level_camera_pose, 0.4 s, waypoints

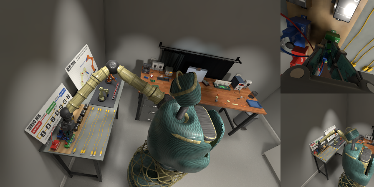R -418 1083 530, -2 96 -26, 100 0 -9, 13. Base. Camera 1140, 10 70 71, 99 -15 0
R396771382498596474600500491013 B500500500

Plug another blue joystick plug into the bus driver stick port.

R396772382498597474600499491000
